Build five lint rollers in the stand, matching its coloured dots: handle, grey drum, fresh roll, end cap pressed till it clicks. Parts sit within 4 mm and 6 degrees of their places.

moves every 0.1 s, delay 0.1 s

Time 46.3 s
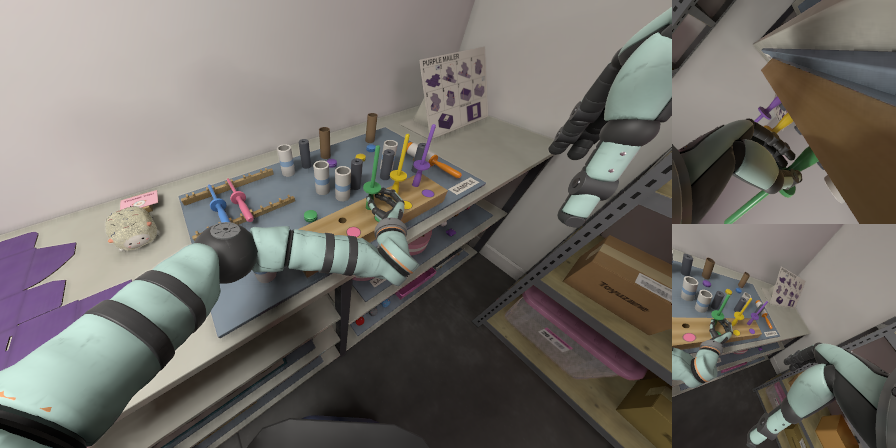C547 R542522286499600497554503584081t513490603i518589604m503590605e601488252 L523591360447505585416508447014t512476605i518450606m504449605e457568301 E503536

L504480489496500498500t500503500
L496475495495500497500e494488505
L484478496492500495500e482489507
L474484494489500493500m500499500e471496506
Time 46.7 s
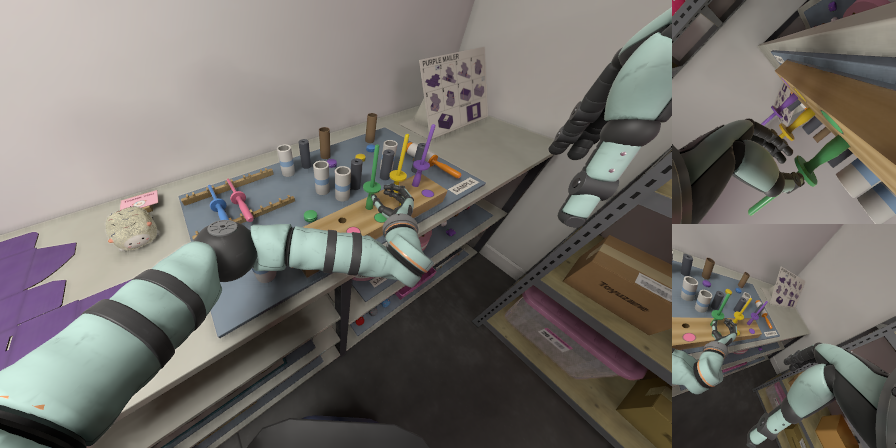C547 R542522286499600497554503584081t513490603i518589604m503590605e601488252 L525584355447511584416507447025t513480605i518442606m504442605e456566302 E503536

L467491492488500492500i499500500e465501504
L465495492488500492500e463502501
L471498494490499494500e471502500
L479500496493499496500
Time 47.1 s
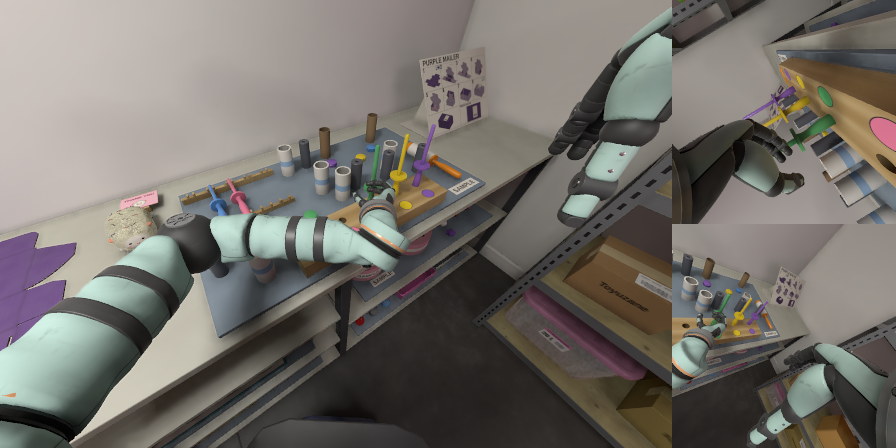C547 R542522286499600497554503584081t513490603i518589604m503590605e601488252 L512580352451532581416507446026t513480605i518442606m504441605e441566303 E503536

L481500496494500497500
L477500496492500496500
L467501498489499493500
L459501500486499491500
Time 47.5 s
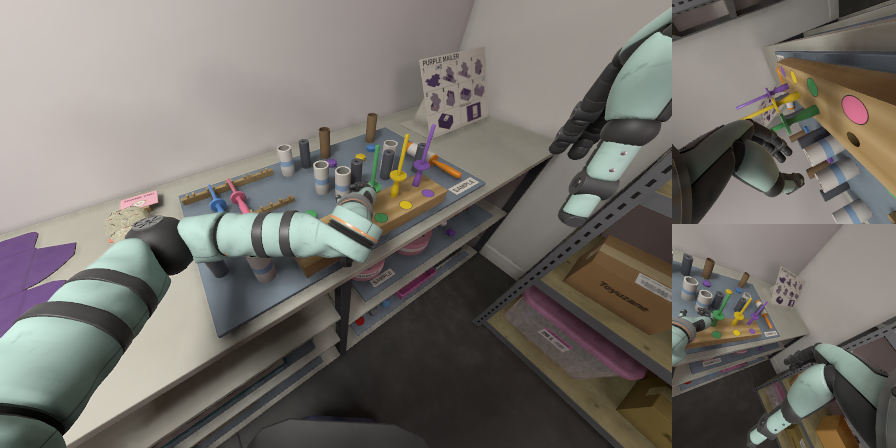C547 R542522286499600497554503584081t513490603i518589604m503590605e601488252 L503581350453544576417506445026t513480605i517442606m503441605e430566302 E503536

L456500503485500491500e453489489
L455500507485500491500e453485487
L455501511484500491500
L457501514484500491500
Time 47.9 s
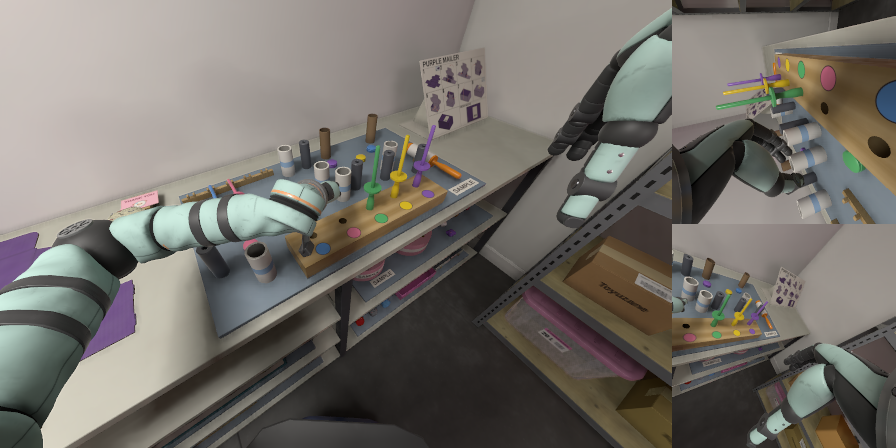C547 R542522286499600497554503584081t513490603i518589604m503590605e602488252 L485583352461566564417505444026t513480605i517442606m504441605e411563298 E503536

L457500517484500491500
L457500518484500490500
L457499519485500490500
L457500521485500491500
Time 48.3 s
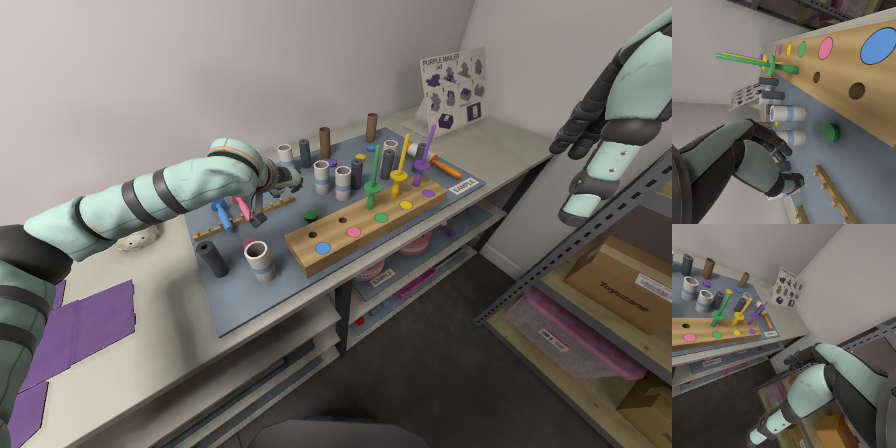C547 R542522286499600497554503584081t513490603i518589604m503590605e602488252 L466585358472585545418503443026t513480605i517442606m504441605e396557290 E503536

L457501521484500491500
L457502521484500491500
L458504521485500491500
L459507520485501491500
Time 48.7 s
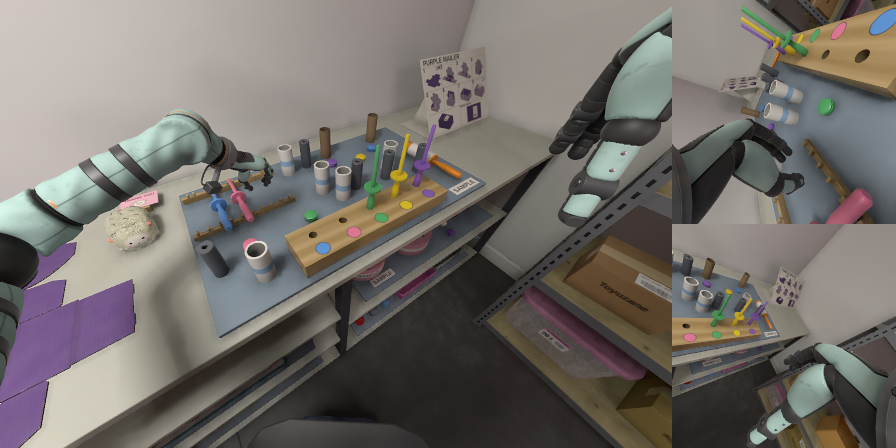C547 R542522286500600497554503584081t513490603i518589604m503590605e602488252 L447586367485596523418501443026t513480605i517442606m504441605e391554287 E503536

L461512519486500492500
L467518516488500493500
L480519509493500496500
L493516502497500499500
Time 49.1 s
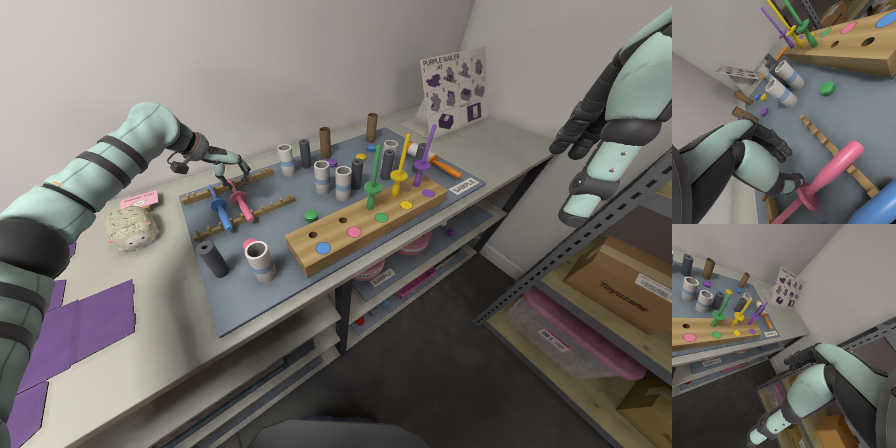C547 R542522286500600497554502584081t513490603i518589604m503590605e602488252 L430592375499600502417500444026t513480605i517442606m504441605e399556292 E503536

L498509499
hold
L501499498
hold
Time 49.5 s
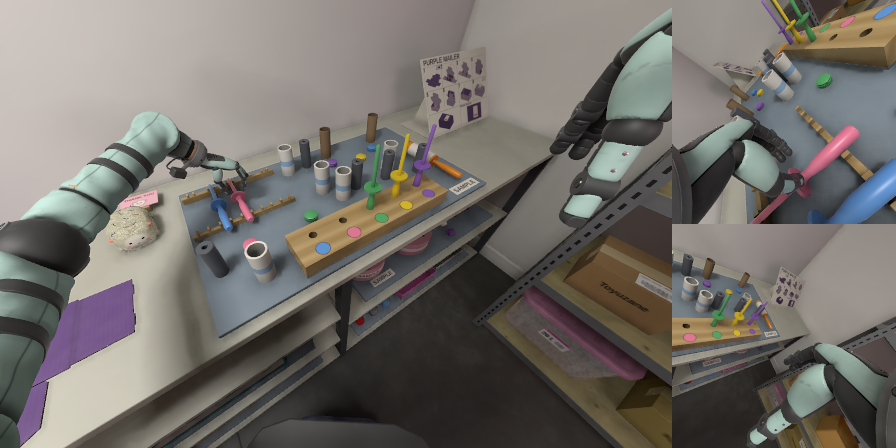C547 R542522286500600497554502584081t513490603i518589604m503590605e602488252 L428597376500600499417500444026t513480605i517442606m504441605e401558293 E503536

hold
hold
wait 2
L502497498
L503497498
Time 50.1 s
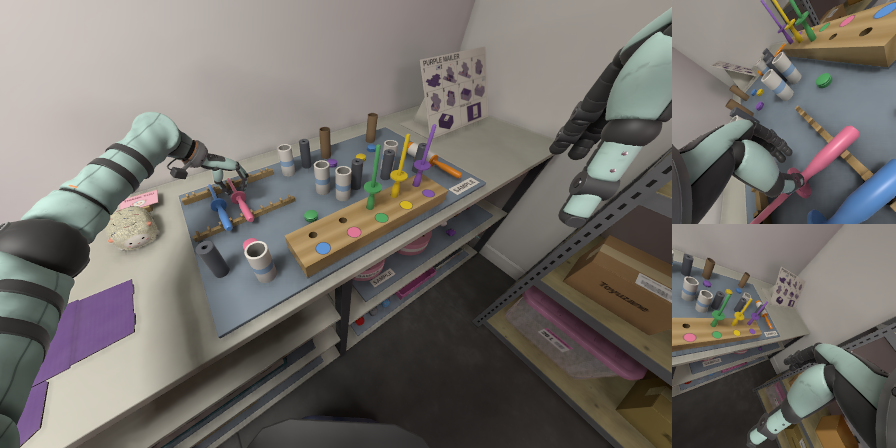C547 R542522286500600497554503584081t513490603i518589604m503590605e602488252 L428597376500600499417500444026t513480605i517442606m503441605e401558293 E503536

hold
hold
L501504499
L501511499501501500500
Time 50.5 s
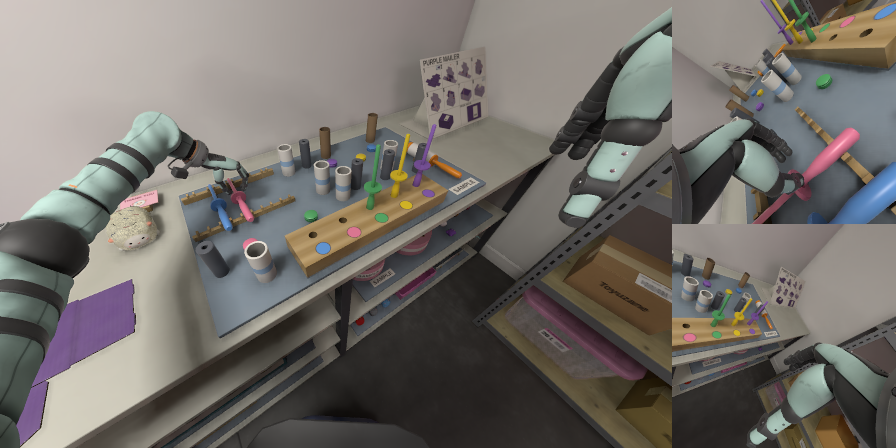C547 R542522286500600497554503584081t513490603i518589604m503590605e602488252 L428597376500600499417500444026t513480605i517442606m504441605e401558293 E503536

L500515499
L500516498
L501515498
L501511499t500497500i500504500m500503500
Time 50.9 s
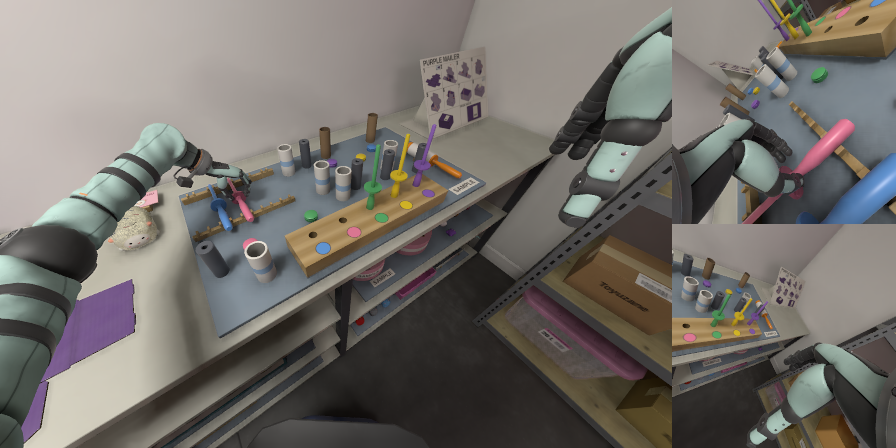C547 R542522286500600497554503584081t513490603i518589604m503590605e602488252 L428604376500600500417500444026t513480605i517442606m504441605e402561293 E503536

L501506499t500494500i500506500m500505500
Li500506500m500505500
Lt500495500i500506500m500506500
L500498498t500495500i500506500m500506500
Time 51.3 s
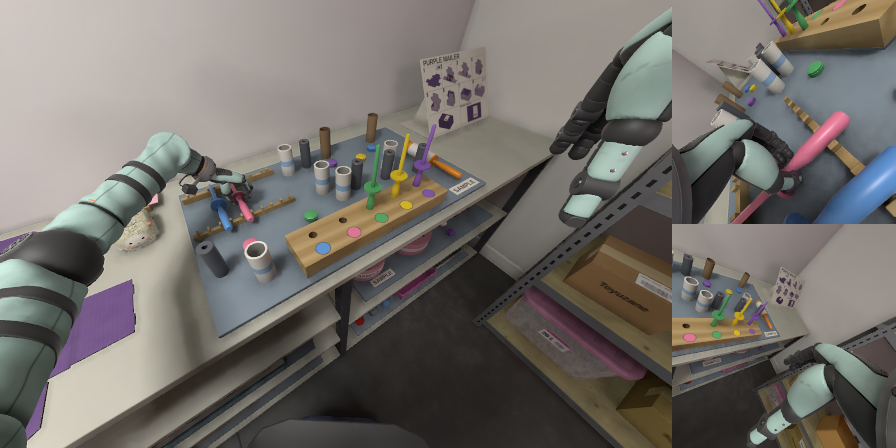C547 R542522286500600497554503584081t513490603i518589604m503590605e602488252 L429607376500600500417500444017t513476605i517447606m504446606e402563293 E503536

Lt500501500i500505500m500506500
Lt500497499i500503499m500501499
L501497499t501491497i500505497m500500498
L501490498t502485495i500507497m500502498
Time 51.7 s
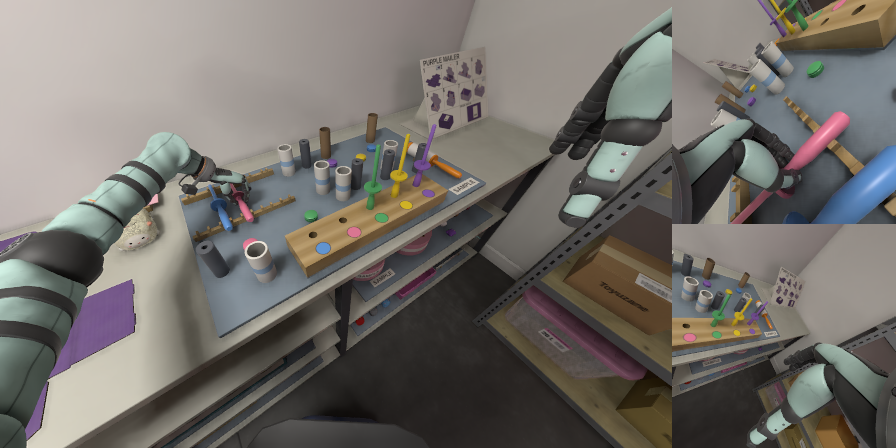C547 R542522286500600497554503584081t513490603i518589604m503590605e602488252 L429607376500600500417500444011t512475605i517451606m504451606e402563293 E503536

L500481498i500508497
L500471498502500502500t501487496
L502461498504499504500i499509497
L502454497506498506500m500504499
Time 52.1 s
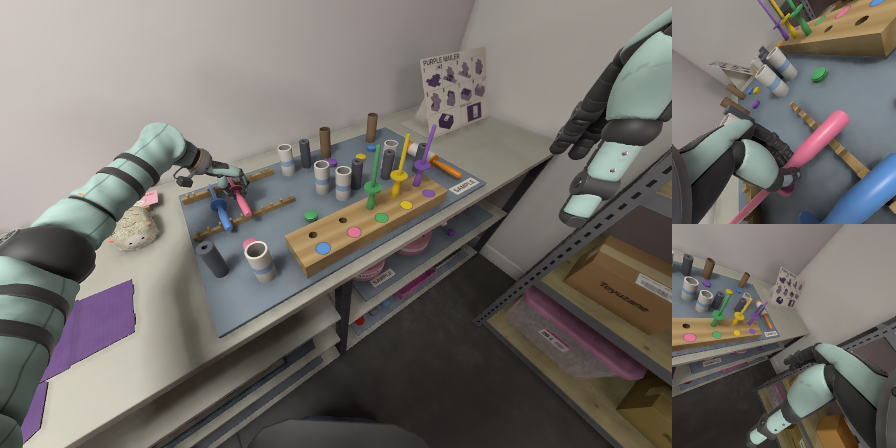C547 R542522286500600497554503584081t513490603i518589604m503590605e602488252 L429600376499600501417500444009t513472604i518451605m503450605e401560292 E503536

L504453496508497508500
L511458494510496509500
L518467492512496510500e490481494
L525476490513495511500e493485495
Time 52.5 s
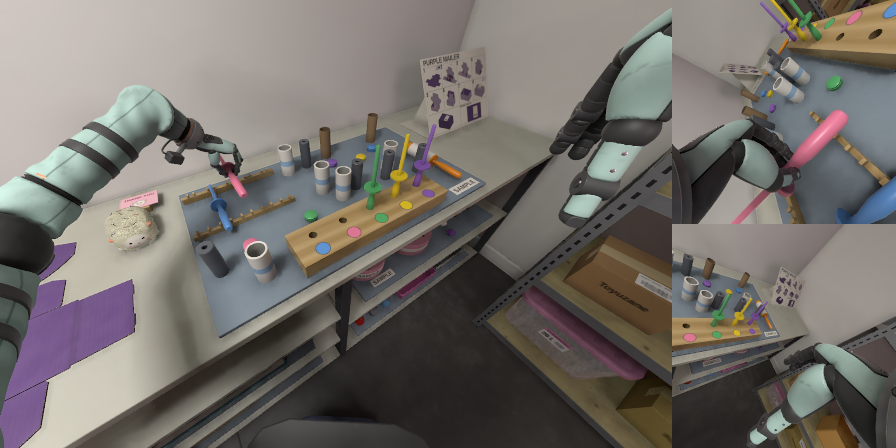C547 R542522286500600497554503584081t513490603i518589604m503590605e602488252 L431581375487598513420497440009t513472604i517451605m503451605e395551290 E503536

L530484488512495512500
L533491487512496513500
L536494486513496512500
L537497486513495512500
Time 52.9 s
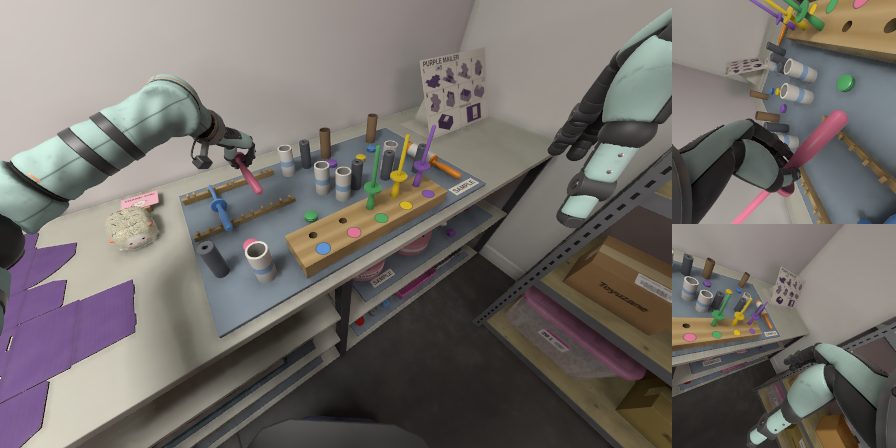C547 R542522286500600497554503584081t513490603i518589604m503590605e602488253 L442574372467590530425494434009t513472604i517451605m503451605e393546289 E503536

L537499486512495512500
L537500486512495512500
L537500486513495512500
L537500486513495512500
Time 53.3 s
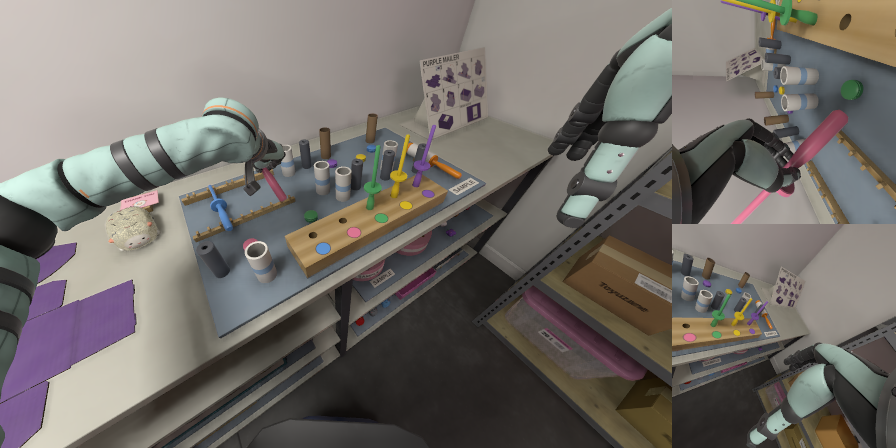C547 R542522286500600497554503584081t513490603i518589604m503590605e602488252 L458574366449575543431494427009t513472604i517451605m503451605e401546294 E503536

L537501486513495512500
L537500486513495512500
L537501486512495513500
L537501486513495513500t501489497m500504498
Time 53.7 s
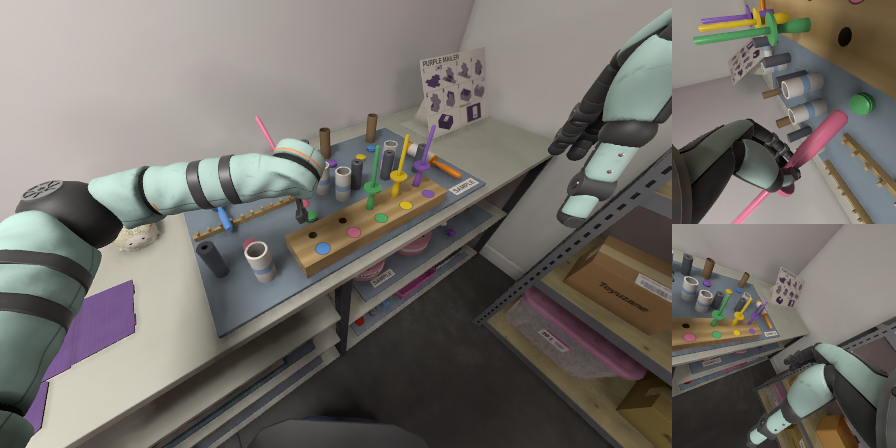C547 R542522286500600497554503584081t513490603i518589604m503590605e602488252 L474574361433554551438498421009t513472604i517451605m503451605e417549302 E503536

L536501486513495512500
L535501486513495512500e548514503
L535502487513495513500e548514499
L533503487513496512500e546516495
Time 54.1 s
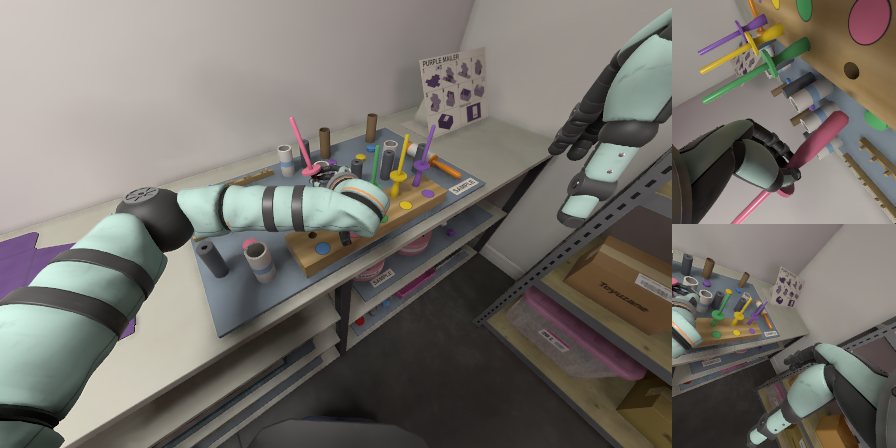C547 R542522286500600497554503584081t513490603i518589604m503590605e601488252 L490574356421530553445502417009t513473604i517451605m503451605e438555305 E503536

L530505488511496511500e540515492
L521507491508497508500
L512508494505499505500
L504505497
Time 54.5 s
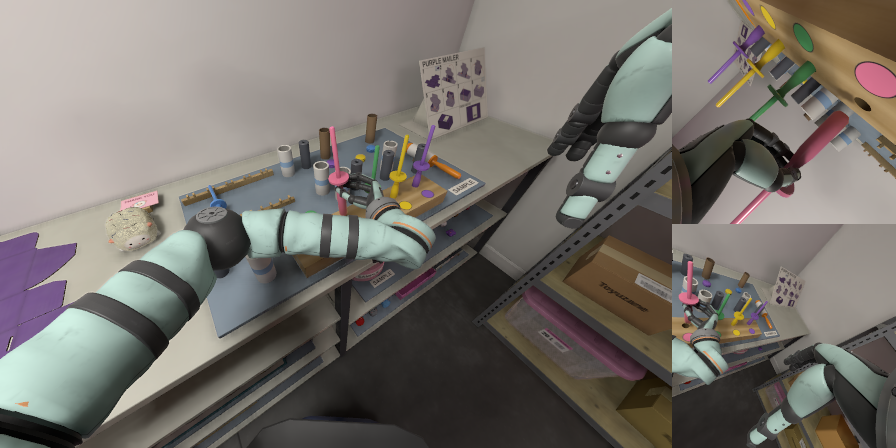C547 R542522286499600497554503584081t513490603i518589604m503590605e601488253 L503576351414507551449507414009t513473604i517451605m503451605e456563302 E503536

hold
hold
hold
hold
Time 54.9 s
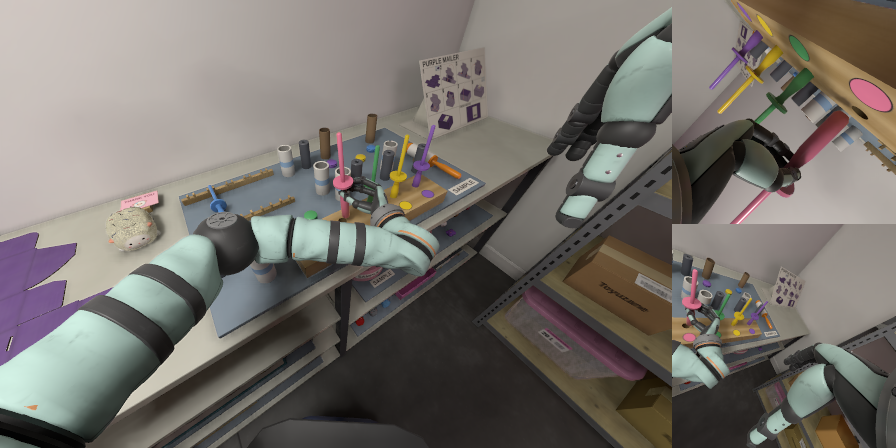C547 R542522286499600497554503584081t513490603i518589604m503590605e601488253 L504578351414505552449508414009t513473604i517451605m503451605e458564302 E503536

hold
hold
L497499499
hold
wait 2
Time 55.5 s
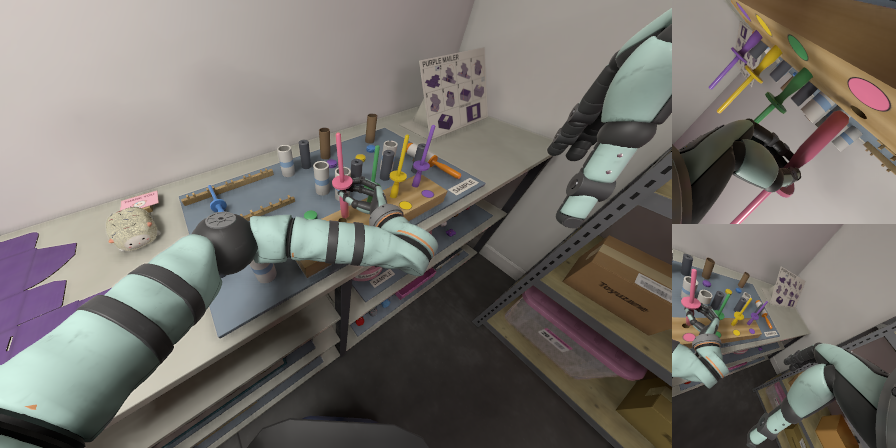C547 R542522286499600497554503584081t513490603i518589604m503590605e601488252 L504578351414505552449508414009t513473604i517451605m503451605e457564302 E503536

L498500499500500502500
L498501499499500503500t501488496m501504497
L497502500497500504500
L497503500497500505500
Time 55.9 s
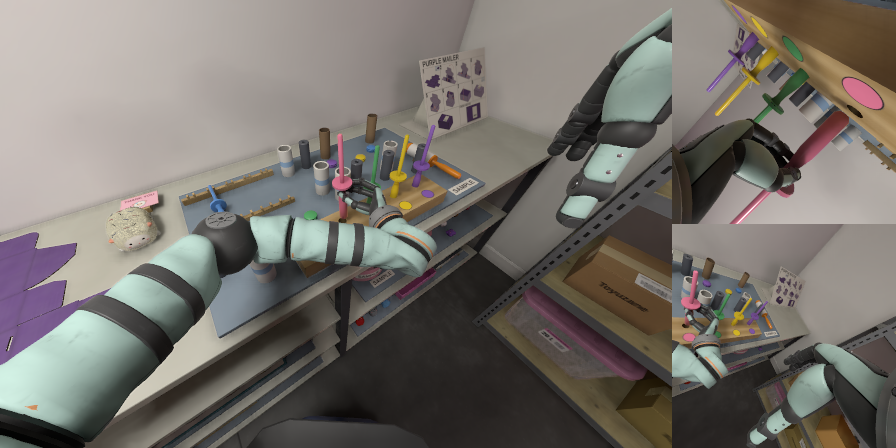C547 R542522286499600497554503584081t513490603i518589604m503590605e601488252 L503579351414503552449505414008t513473604i517451605m504451604e457564302 E503536

L498503499
L499504498499500501500
L499504499
L499505499
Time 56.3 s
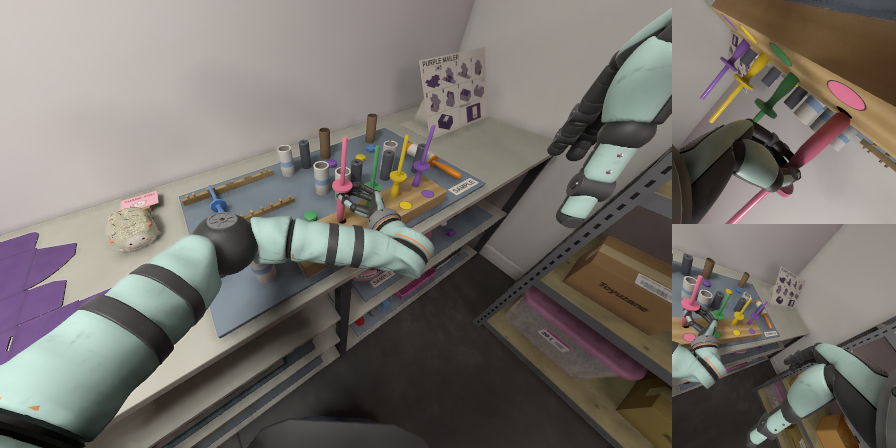C547 R542522286499600497554503584081t513490603i518589604m503590605e601488252 L503581351414501551449500414008t513472604i517451605m504451604e457564302 E503536

L499507498500500500500
L499512499
L498519500
L498524500t509487497m500503500e504506498
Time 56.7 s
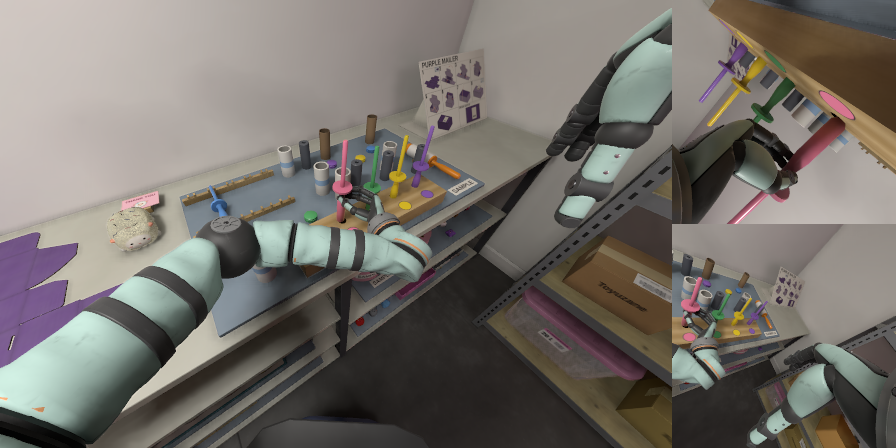C547 R542522286499600497554502584081t513490603i518589604m503590605e601488254 L503584352414500551449501414009t506474604i517451605m504452603e458565302 E503536

L498522501t508486496m500501500
L498516501
L499505499t502493498i500504499m500501501
Lm500501501
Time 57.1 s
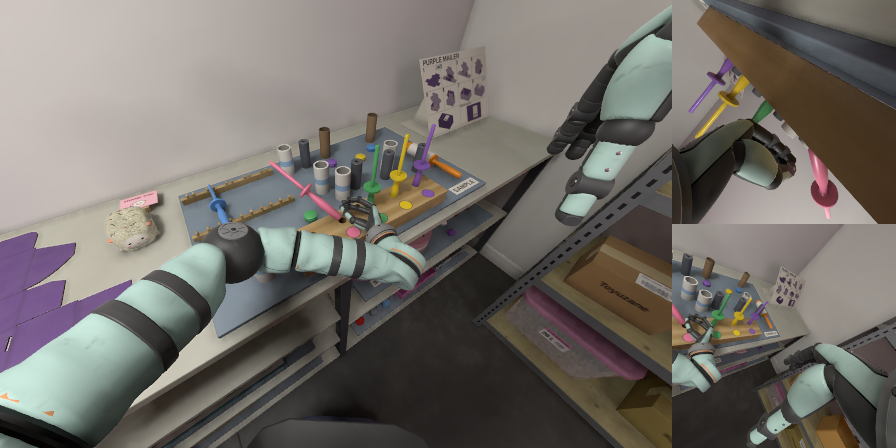C547 R542522286499600497554503584081t513490603i518589604m503590605e601488252 L503592351414500551449500414000t512464601i517457604m504453603e459567300 E503536

Lt501504503i501497502m500500502
Lt501503501i501500500m500499500
Lt500504502i500497501m500499501
hold
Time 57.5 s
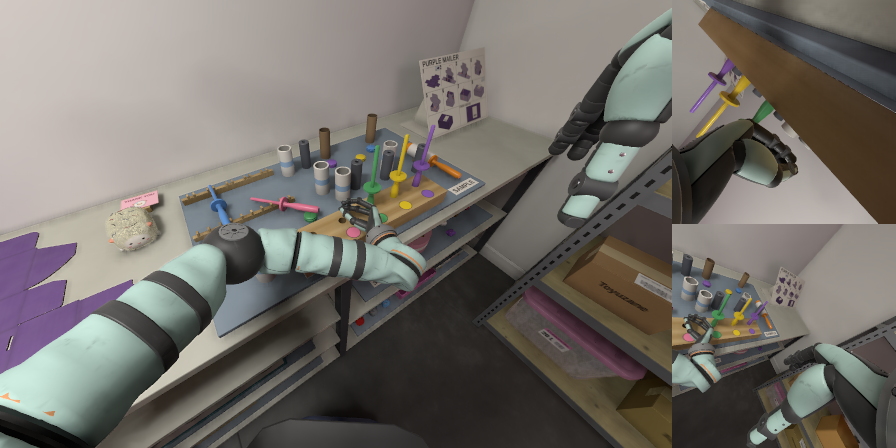C547 R542522286499600497554503584081t513490603i518589604m503590605e601488253 L503592351414500551449500414000t513466603i518455605m504453604e459568300 E503536

hold
L505498494t500504500i500496500m500497500
L512497490t500509500i500491500m500491500
L515493489499499498500t500511500i500489500m500489500
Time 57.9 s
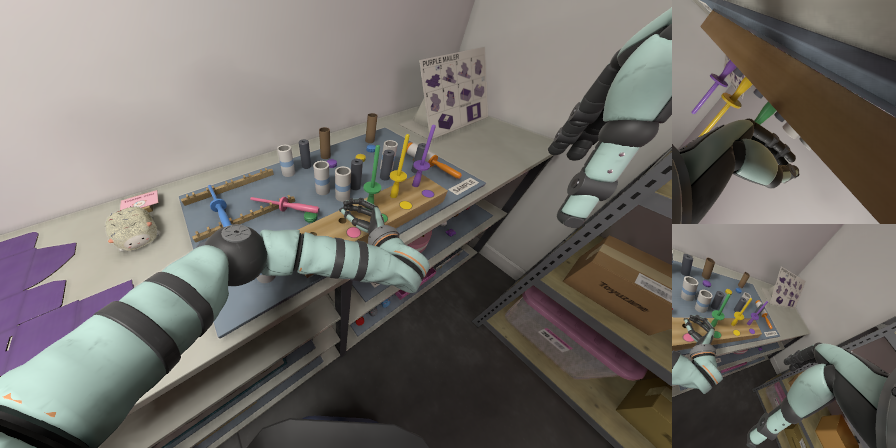C547 R542522286500600497554503584081t513490603i518589604m503590605e601488252 L505592350414501551449500414005t512470604i518452605m504451605e461568300 E503536

L515488489498499496500
L508482494497500494500
L499479499496499491500
L490482503495498487500e488490507
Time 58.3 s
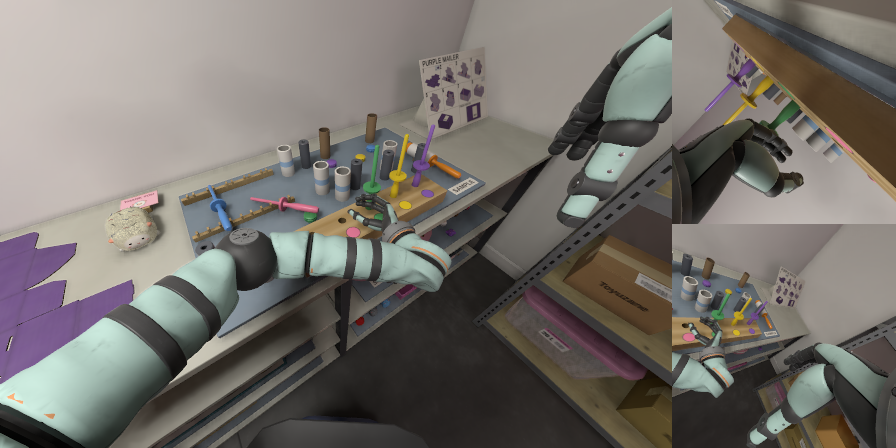C547 R542522286499600497554503584081t513490603i518589604m503590605e601488252 L510587347414509550450501414025t512479604i518442605m504442605e464569298 E503536

L485486506494498485500e483490508
L483490508493498484500
L481494509493498483500
L479497510493498483500
